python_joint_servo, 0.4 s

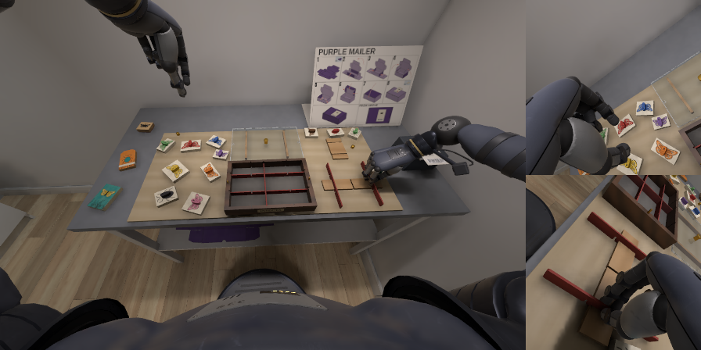R joints 80 80 -95 93 126 -70 -88, 428 -395 33, 0 0 -100, 2 100 0, 0, tips 15 40 124, 23 53 125, 6 53 125, -10 40 63, -21 40 57. L joints 117 41 -79 113 85 -96 71, 481 129 348, 0 0 -100, -100 0 0, 14, tips 15 -26 124, 15 -66 126, 6 -44 74, -10 -40 66, -21 -39 60. Torso joints 622. Base. Camera 123 -5 524, 58 -4 -81, -6 -100 0
right.servo_j([1.396, 1.401, -1.656, 1.618, 2.201, -1.221, -1.535])
right.gripper.move(0.000)
right.move_thumb(0.015, 0.040, 0.124)
right.move_index(0.023, 0.053, 0.125)
right.move_middle(0.006, 0.053, 0.125)
right.move_ring(-0.010, 0.040, 0.063)
right.move_little(-0.021, 0.040, 0.057)
left.servo_j([2.043, 0.723, -1.387, 1.977, 1.478, -1.684, 1.237])
left.gripper.move(0.014)
left.move_thumb(0.015, -0.026, 0.124)
left.move_index(0.015, -0.066, 0.126)
left.move_middle(0.006, -0.044, 0.074)
left.move_ring(-0.010, -0.040, 0.066)
left.move_little(-0.021, -0.039, 0.060)
torso.move(0.622)
base.move(0.000, 0.000, 0.000)

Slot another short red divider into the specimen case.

right.servo_j([1.457, 1.417, -1.597, 1.670, 2.179, -1.303, -1.425])
right.move_thumb(0.017, 0.056, 0.118)
right.move_index(0.022, 0.043, 0.121)
right.move_middle(0.006, 0.045, 0.121)
right.move_ring(-0.010, 0.040, 0.059)
right.move_little(-0.021, 0.040, 0.054)
left.servo_j([2.042, 0.725, -1.387, 1.978, 1.477, -1.683, 1.236])
left.move_index(0.015, -0.067, 0.126)
left.move_little(-0.021, -0.039, 0.059)
